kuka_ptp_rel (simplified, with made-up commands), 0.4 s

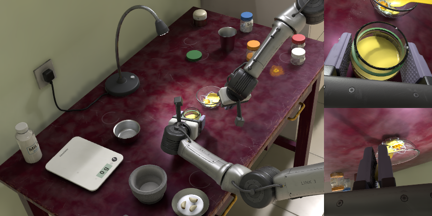R joints 101 5 -126 84 75 -69 129, 606 -39 71, 43 -28 -86, 66 74 9, 6. L joints 51 10 -29 47 -84 69 -79, 695 65 47, 16 -93 -34, -99 -17 1, 69. Torso joints 235. Base. Camera 61 1084 1168, 45 -60 -66, -85 -52 -10

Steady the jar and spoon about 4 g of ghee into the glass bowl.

R: PTP_REL {A1 1.71, A2 1.84, A3 2.96, A4 0.25, A5 3.54, A6 -0.99, A7 -2.00}
R: GRIP(6.9)
L: PTP_REL {A1 0.03, A2 -0.01, A3 0.01, A4 -0.05, A5 0.00, A6 0.01, A7 -0.03}
L: GRIP(66.3)
